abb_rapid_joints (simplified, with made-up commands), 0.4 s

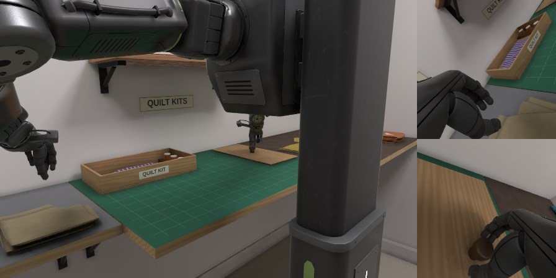R joints 68 65 -103 78 41 -48 93, 529 -507 33, 0 0 -100, 66 -76 0, 42, tips 13 12 104, 20 67 105, 5 67 105, -8 34 55, -18 33 50. L joints 103 110 -128 116 119 -24 -55, 383 398 152, 25 -15 -96, -81 50 -30, 22, tips 13 -22 104, 18 -56 105, 3 -57 105, -10 -57 102, -24 -59 92. Torso joints 776. Base. Camera -329 532 336, 74 -65 -19, -66 -75 -2
T_ROB_R: MoveAbsJ [68.2,64.8,-102.6,77.5,41.3,-48.3,92.8], v10, fine, tool0;
T_ROB_R: g_MoveTo 42.4;
T_ROB_R: Set_thumb [12.7,11.7,104.4];
T_ROB_R: Set_index [20.3,66.8,105.4];
T_ROB_R: Set_middle [5.2,66.6,105.3];
T_ROB_R: Set_ring [-8.4,34.0,55.4];
T_ROB_R: Set_little [-17.9,32.8,50.0];
T_ROB_L: MoveAbsJ [103.4,110.0,-127.6,116.3,118.8,-24.0,-55.0], v10, fine, tool0;
T_ROB_L: g_MoveTo 22.0;
T_ROB_L: Set_thumb [12.7,-22.1,104.5];
T_ROB_L: Set_index [17.8,-56.4,105.2];
T_ROB_L: Set_middle [3.0,-56.9,104.9];
T_ROB_L: Set_ring [-10.4,-56.9,101.8];
T_ROB_L: Set_little [-23.5,-58.8,91.8];
Set_torso [776.2];
Set_base [0.0,0.0,0.0];

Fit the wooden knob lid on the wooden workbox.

T_ROB_R: MoveAbsJ [67.7,64.4,-102.6,77.0,40.9,-47.8,93.3], v20, fine, tool0;
T_ROB_R: g_MoveTo 33.3;
T_ROB_R: Set_thumb [12.7,17.7,104.4];
T_ROB_R: Set_index [20.3,61.7,105.4];
T_ROB_R: Set_middle [5.2,61.6,105.3];
T_ROB_R: Set_ring [-8.4,34.2,55.4];
T_ROB_R: Set_little [-17.5,32.9,49.2];
T_ROB_L: g_MoveTo 22.2;
T_ROB_L: Set_thumb [12.6,-21.4,104.3];
T_ROB_L: Set_ring [-10.7,-56.1,102.3];
Set_base [-0.2,-0.1,0.0];
